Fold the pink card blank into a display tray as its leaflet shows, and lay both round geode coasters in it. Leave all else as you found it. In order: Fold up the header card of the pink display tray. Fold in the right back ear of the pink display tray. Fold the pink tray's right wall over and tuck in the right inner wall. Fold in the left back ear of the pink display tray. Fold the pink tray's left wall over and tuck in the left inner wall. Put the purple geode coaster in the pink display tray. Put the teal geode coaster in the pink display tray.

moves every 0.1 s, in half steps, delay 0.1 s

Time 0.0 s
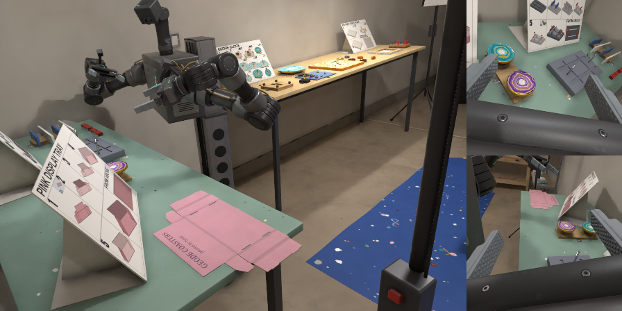C524 R361564622554507416424463448110e297600719 L420568515405531508503483598110e518593541

hold
B498500498
B494500493
B488500486
B482500479
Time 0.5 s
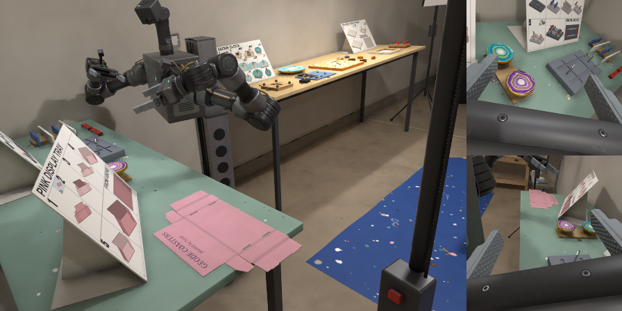C524 R362564623553507415423463449110e299600720 L419568516405531509504483598110e518593541

L502498503 B475501472
B469501465
R502498503 L501498502 B464501460
B459502454
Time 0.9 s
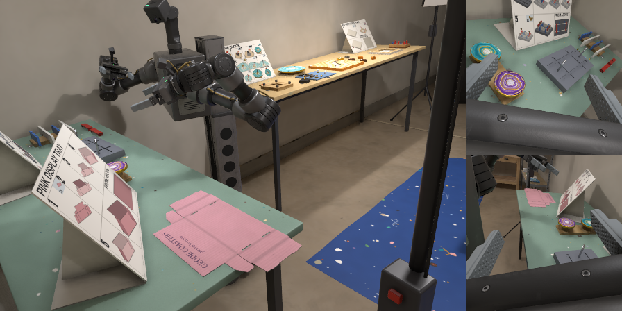C524 R369564634545507411419463456110e313600735 L417568522406531518513483598110e517593538

L500500500 B454502447
R501500502 B448503443
B444503439
B441504434
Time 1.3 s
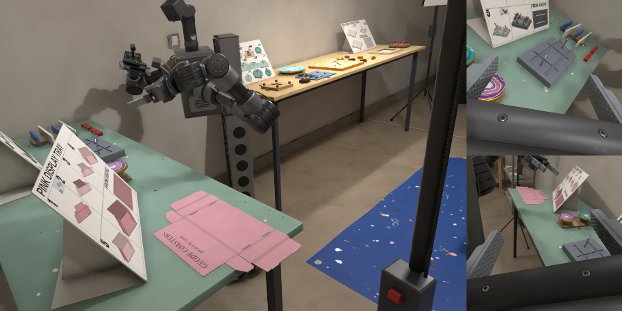C524 R385564652530507405412463470110e345600759 L413568534411531533529483594110e516593533

B438504430
B434505426
L503498501 B432505425
L500500500 B428505421
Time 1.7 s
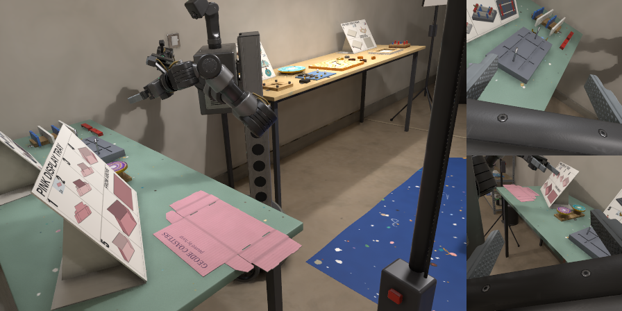C524 R410564670509507401408463489110e393600783 L413568549420531551548483586110e512593527

B427505420
B427506419
B426506417
B427506419
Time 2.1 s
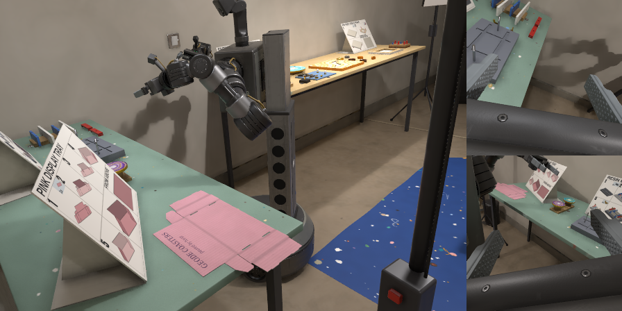C524 R444564684484507402408462512110e454600798 L416568566435531569568483571110e507593520

B426506419
B428506420
B430506423
B431506424
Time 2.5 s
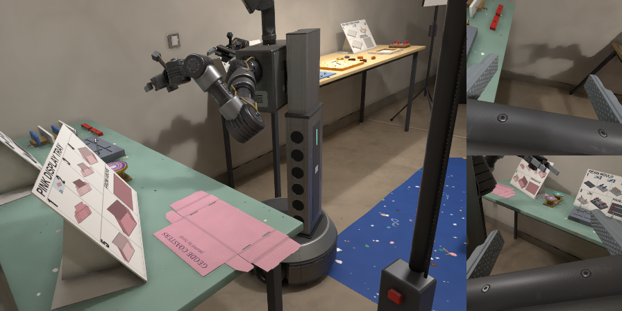C524 R480564690460507408414462534110e517600798 L424568582454530583583483553110e501593515

B435505429
B437505432
B441504436
B444504439
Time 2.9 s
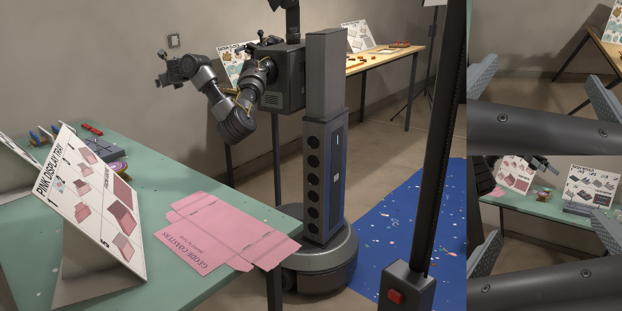C524 R512564687441507420424462553110e574600783 L434568594473530591593483533110e494593512

L499500498 B450504445
B454503450
B459503457
L499500498 B464502464
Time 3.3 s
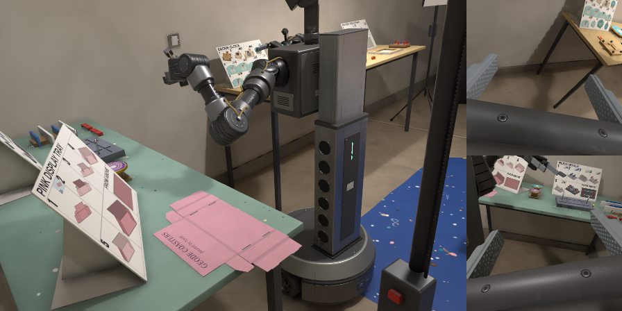C524 R536564680428507431434463565110e615600763 L443568602489531595597483516110e487593511

B470502471
B476501478
L498502501 B482501484
R496500500 B488501490
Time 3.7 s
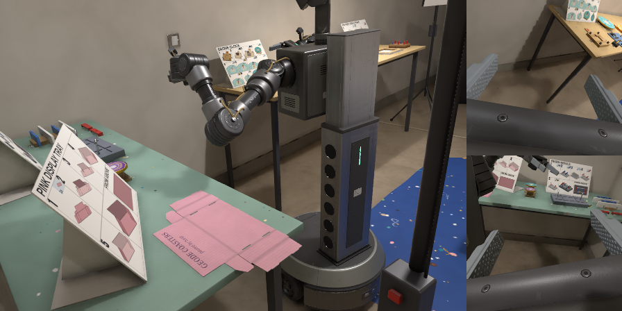C524 R549564674422507438440462571110e638600748 L449568605499530595598483507110e484593511

R497500499 B494501495
L498500501 B497501501
B496501509
L500500500 B492501518
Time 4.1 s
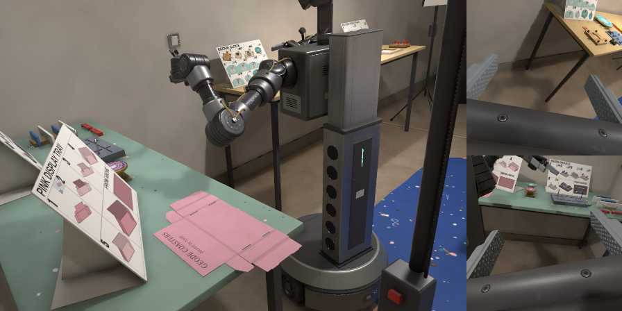C524 R550564672422507438441463571110e641600744 L450568604499531595598483506110e485593509

B488500530
L503498493 B484500542
L501500494 B480500553
R499500498 L500500496 B477499562
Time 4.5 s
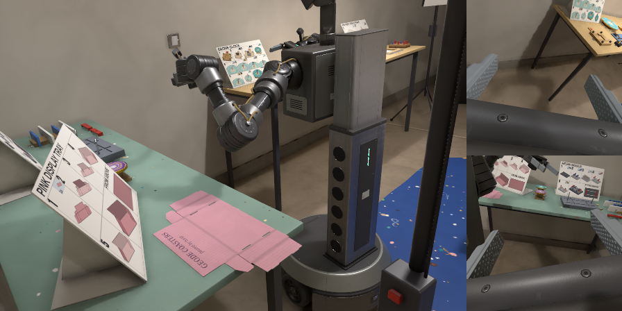C524 R548564663427507432435463566110e634600743 L454568586491531595597483515110e494593497

B474499572
B471498579
B469498584
B467497589
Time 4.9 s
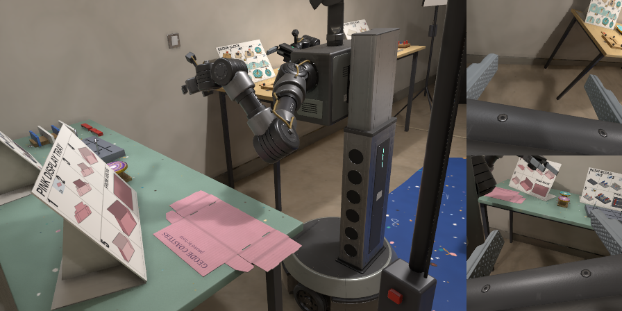C524 R544564644441507419424463553110e615600739 L466568550473531591593483533110e521593472

L503498498 B466497590
R502500499 B465496592
B465496589
B466496586
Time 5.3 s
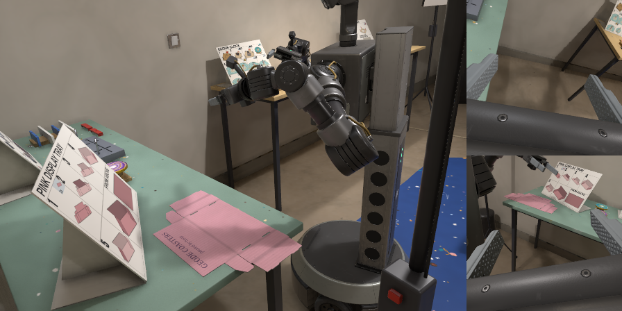C524 R545564618463507407413463532110e590600728 L493568508451530582582483555110e565593446

B468496581
B469497576
R499500503 L499500503 B472497568
B474497562
